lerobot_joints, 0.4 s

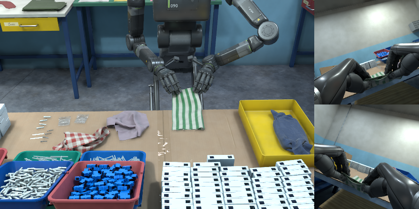R joints -15 5 -20 109 -9 -3 26, 421 -43 55, 67 43 -61, 68 -1 74, 0, tips 15 38 125, 20 52 126, 4 50 126, -13 47 121, -28 49 109. L joints 56 34 -117 109 -56 -75 136, 422 32 59, 66 -45 -60, -67 0 -74, 0, tips 15 -37 125, 21 -52 126, 4 -50 126, -13 -47 121, -28 -49 110. Torso joints 297. Base. Camera 1726 -180 808, -85 3 -53, 4 100 -1
{"right_j1.pos": -15.2, "right_j2.pos": 5.1, "right_j3.pos": -19.8, "right_j4.pos": 108.8, "right_j5.pos": -9.5, "right_j6.pos": -3.2, "right_j7.pos": 25.8, "right_grip.pos": 0, "right_thumb_x.pos": 14.6, "right_thumb_y.pos": 38.0, "right_thumb_z.pos": 125.2, "right_index_x.pos": 20.0, "right_index_y.pos": 51.5, "right_index_z.pos": 125.9, "right_middle_x.pos": 4.0, "right_middle_y.pos": 49.7, "right_middle_z.pos": 125.8, "right_ring_x.pos": -12.8, "right_ring_y.pos": 46.9, "right_ring_z.pos": 121.3, "right_little_x.pos": -27.7, "right_little_y.pos": 49.3, "right_little_z.pos": 109.4, "left_j1.pos": 55.5, "left_j2.pos": 34.2, "left_j3.pos": -116.9, "left_j4.pos": 108.5, "left_j5.pos": -55.8, "left_j6.pos": -75.2, "left_j7.pos": 136.1, "left_grip.pos": 0, "left_thumb_x.pos": 14.5, "left_thumb_y.pos": -37.4, "left_thumb_z.pos": 125.3, "left_index_x.pos": 20.6, "left_index_y.pos": -51.8, "left_index_z.pos": 126.0, "left_middle_x.pos": 4.0, "left_middle_y.pos": -49.6, "left_middle_z.pos": 125.6, "left_ring_x.pos": -12.6, "left_ring_y.pos": -46.6, "left_ring_z.pos": 121.2, "left_little_x.pos": -27.6, "left_little_y.pos": -49.3, "left_little_z.pos": 109.6, "t1.pos": 296.5, "forward.pos": 0.0, "left.pos": 0.0, "turn_left.pos": 0.0}

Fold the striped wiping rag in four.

{"right_j1.pos": -16.8, "right_j2.pos": 7.0, "right_j3.pos": -21.7, "right_j4.pos": 120.8, "right_j5.pos": -7.0, "right_j6.pos": -21.7, "right_j7.pos": 27.1, "right_grip.pos": 0, "right_thumb_x.pos": 17.1, "right_thumb_y.pos": 59.6, "right_thumb_z.pos": 117.3, "right_index_x.pos": 19.5, "right_index_y.pos": 38.3, "right_index_z.pos": 120.9, "right_middle_x.pos": 4.6, "right_middle_y.pos": 43.6, "right_middle_z.pos": 122.7, "right_ring_x.pos": -12.7, "right_ring_y.pos": 47.4, "right_ring_z.pos": 121.7, "right_little_x.pos": -27.5, "right_little_y.pos": 49.7, "right_little_z.pos": 109.4, "left_j1.pos": 59.8, "left_j2.pos": 37.6, "left_j3.pos": -116.2, "left_j4.pos": 120.3, "left_j5.pos": -43.1, "left_j6.pos": -74.4, "left_j7.pos": 129.8, "left_grip.pos": 0, "left_thumb_x.pos": 16.9, "left_thumb_y.pos": -58.5, "left_thumb_z.pos": 117.5, "left_index_x.pos": 20.4, "left_index_y.pos": -38.8, "left_index_z.pos": 120.8, "left_middle_x.pos": 4.6, "left_middle_y.pos": -44.4, "left_middle_z.pos": 123.1, "left_ring_x.pos": -12.5, "left_ring_y.pos": -47.3, "left_ring_z.pos": 121.6, "left_little_x.pos": -27.6, "left_little_y.pos": -49.6, "left_little_z.pos": 109.5, "t1.pos": 297.2, "forward.pos": 0.2, "left.pos": -0.2, "turn_left.pos": 0.0}
